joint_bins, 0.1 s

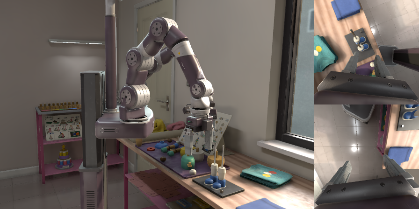R joints 40 11 24 114 0 31 14, 303 -396 287, 0 0 -100, 81 58 0, 94. L joints -19 35 11 106 51 31 57, 424 -31 249, -2 -41 -91, -99 12 -3, 47. Torso joints 836. Base. Camera 92 -1397 606, 5 99 -15, 100 -5 1

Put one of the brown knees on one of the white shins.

128 128 128 128 128 128 128 255 138 126 137 133 127 129 98 127 128 128 128 128
